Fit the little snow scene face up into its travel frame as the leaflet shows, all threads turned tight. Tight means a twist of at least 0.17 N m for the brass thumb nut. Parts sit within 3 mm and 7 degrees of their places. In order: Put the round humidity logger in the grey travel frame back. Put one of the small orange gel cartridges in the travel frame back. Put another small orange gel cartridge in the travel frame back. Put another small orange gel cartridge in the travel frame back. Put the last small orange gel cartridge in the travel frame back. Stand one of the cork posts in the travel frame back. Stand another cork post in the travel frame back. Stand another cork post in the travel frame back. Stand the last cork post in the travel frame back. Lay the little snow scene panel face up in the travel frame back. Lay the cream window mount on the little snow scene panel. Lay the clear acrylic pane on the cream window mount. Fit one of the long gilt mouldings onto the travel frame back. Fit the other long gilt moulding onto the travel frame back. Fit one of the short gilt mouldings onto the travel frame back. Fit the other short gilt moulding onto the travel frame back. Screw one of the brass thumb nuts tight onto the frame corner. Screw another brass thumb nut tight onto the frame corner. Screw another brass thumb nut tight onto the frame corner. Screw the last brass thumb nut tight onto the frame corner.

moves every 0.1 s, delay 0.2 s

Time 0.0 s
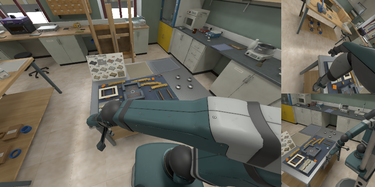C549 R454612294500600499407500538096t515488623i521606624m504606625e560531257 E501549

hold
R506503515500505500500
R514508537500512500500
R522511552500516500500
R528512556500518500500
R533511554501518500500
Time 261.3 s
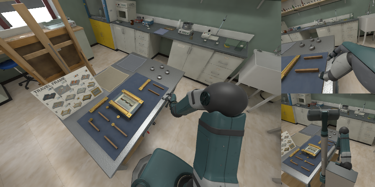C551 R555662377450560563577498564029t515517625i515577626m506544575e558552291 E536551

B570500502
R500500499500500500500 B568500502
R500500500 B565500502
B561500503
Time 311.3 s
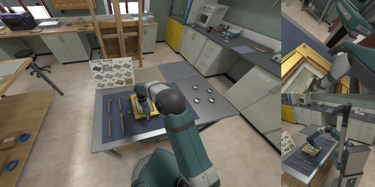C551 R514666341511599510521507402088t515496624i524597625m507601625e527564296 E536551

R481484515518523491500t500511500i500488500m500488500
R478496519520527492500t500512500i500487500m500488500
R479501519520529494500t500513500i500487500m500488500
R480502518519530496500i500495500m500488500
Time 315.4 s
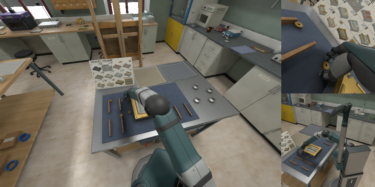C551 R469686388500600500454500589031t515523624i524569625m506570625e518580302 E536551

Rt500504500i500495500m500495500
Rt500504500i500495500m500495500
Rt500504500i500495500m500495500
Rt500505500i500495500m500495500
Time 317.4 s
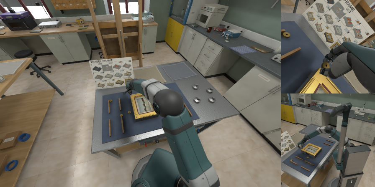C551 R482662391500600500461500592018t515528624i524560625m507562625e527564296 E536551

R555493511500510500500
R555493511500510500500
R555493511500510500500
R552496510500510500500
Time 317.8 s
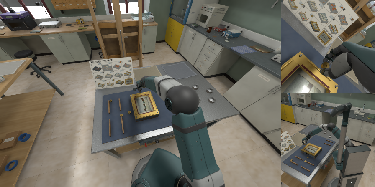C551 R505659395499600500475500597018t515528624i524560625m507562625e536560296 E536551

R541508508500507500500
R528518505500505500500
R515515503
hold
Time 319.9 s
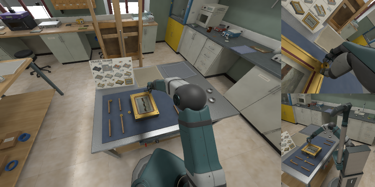C551 R523667399498600508485491598022t515526625i524562626m507563625e543562299 E536551

R499495503508500501500t500490500i500510500
R499498504504500501500t500494500
R494500506501499500500t500501500
R489500508500498500500
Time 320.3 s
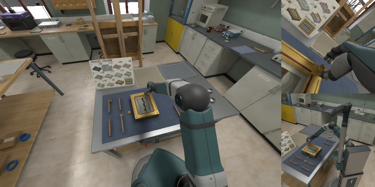C551 R522665400497598520484480597042t515517625i524573626m507573626e543561298 E536551

R489499509t500504500
R492500511t501507499
R497501513t500509499
R502501513501500500500t498510499
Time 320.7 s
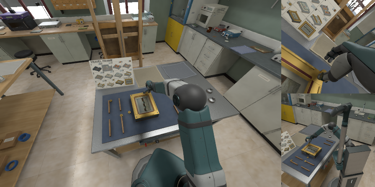C551 R519665404496598520482480596047t516512625i524574626m507574626e542563300 E536551

R507501511501501500500t496509499
R511501508t493507499
R513500504500502500500t491504499
R512500498t496499500
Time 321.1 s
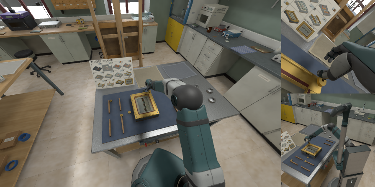C551 R521665409497598520484479597035t517524624i524574626m507574626e542566302 E536551

R510500493500501500500t500496501
R507500490t502494501
R503500488500500500500t502493501
R498500487t503492501
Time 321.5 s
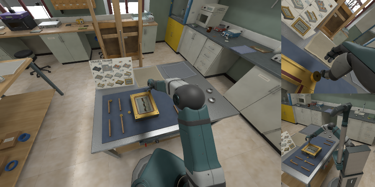C551 R525665407497598521486479597034t513525624i524574626m507574626e544564301 E536551

R493501488500499500500t504491501
R489503491499498500500t506490502
R486503496499498500500t508492501
R486504501499498500500t509494501
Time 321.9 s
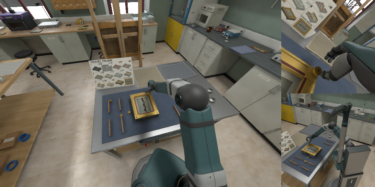C551 R523665403497598521484479596039t510520624i524574626m507574626e543561299 E536551

R489505506
R492505509t507498501
R497503511
R502500512t500503500
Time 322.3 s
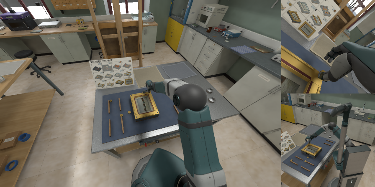C551 R518666404497598519482480596046t520513625i524574626m507574626e542563300 E536551

R507500510501501500500t498504500
R510500507501502500500t495504500
R513500503t493504500
R514500499500502500500
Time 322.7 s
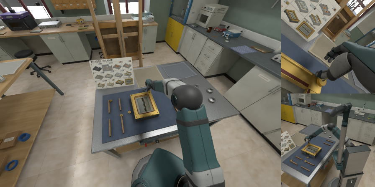C551 R520666408497598520483480596043t525516625i524574626m507574626e542566302 E536551

R512499493t489498500
R508500489t488494500
R503502487t489491500
R499503486t493489500
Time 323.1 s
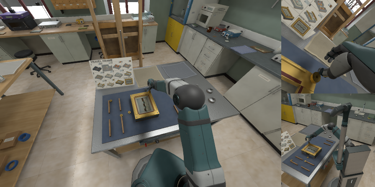C551 R525665407497598521486479597032t516527624i524574626m507574626e544564301 E536551

R494501488500499500500t498491500
R489500492500498500500t501494500
R487500497500498500500t503497501
R487500502500498500500t505500501
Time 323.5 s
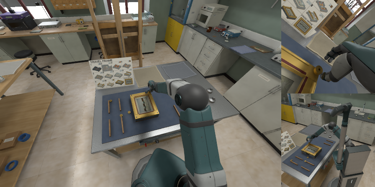C551 R523666403497598521485479597043t508516624i524574626m507574626e543562299 E536551

R489500506500498500500t506503501
R492500510t506507500
R497500513t504509500
R503500514500501500500t502511499
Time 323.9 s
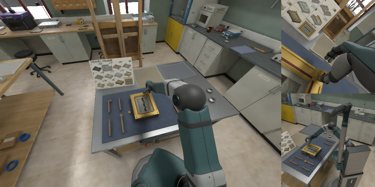C551 R519666403496598520482480596049t513510625i524574626m507574626e541563300 E536551

R508500512t499512499
R511499508501502500500t495510499
R513499504501502500500t492507499
R513500499500502500500t492502500
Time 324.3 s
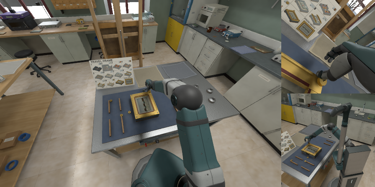C551 R521666408497598520484480597037t521522624i524574626m507574626e543566302 E536551

R510500494t495499500
R507500490t496496501
R504499488t498495501
R500500488t500493501
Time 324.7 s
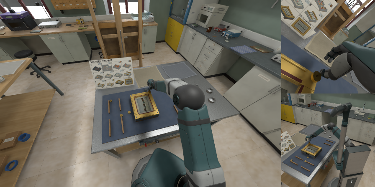C551 R524666407497598520486479597033t513526623i524574626m507574626e544564301 E536551

R493501489500499500500t502492501
R489501491500498500500t504491501
R490502490t506492501
R493504489499499500500t509493501
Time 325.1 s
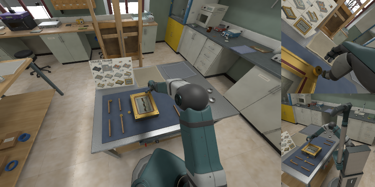C551 R523665403497598521485479597036t508523623i524574626m507574626e543562299 E536551

R499506492t508495501
R504505496500501500500t502500501
R505503498t499503500
hold
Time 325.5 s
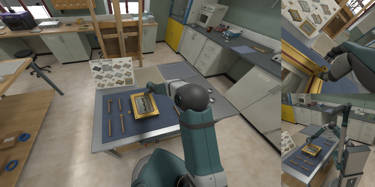C551 R522667399497598520483480597044t517516625i524574626m507574626e543561298 E536551

hold
hold
R500496504
R498494508501500500500
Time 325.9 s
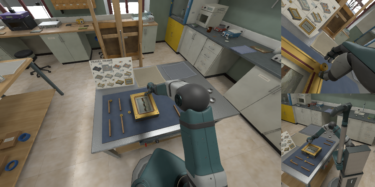C551 R523667399497598520484480597041t515519624i524574626m507574626e543561298 E536551

R494495509
R490499509500499500500
R489500510500499500500t501503500
R491500511t501507500
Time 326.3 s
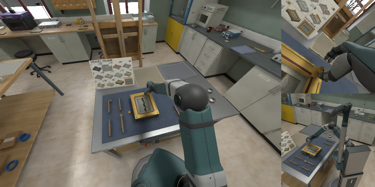C551 R520666403496598520483479596047t514513625i524574626m507574626e542562300 E536551

R496501513t500510500
R501501514t498511499
R507501512501501500500t496511499
R511500508t494508499
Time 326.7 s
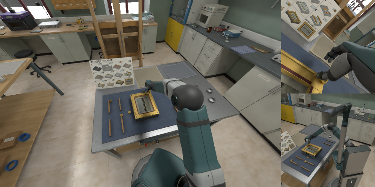C551 R519666407496598520483479596040t521519625i524574626m507574626e542565301 E536551

R513500503500502500500t492503499
R512500498t497498500
R509500494500501500500t500495500
R507500490t502494501
